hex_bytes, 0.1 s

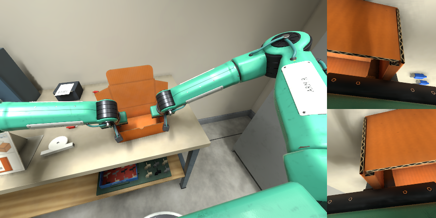R -17 502 481, -14 87 48, -96 0 -29, 9. L -228 504 418, -15 88 45, -96 -1 -29, 10. Base. Camera 528, 0 69 73, 100 0 0

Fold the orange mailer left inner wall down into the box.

800800800800800800F568037FD7FE800800800F2B800800800
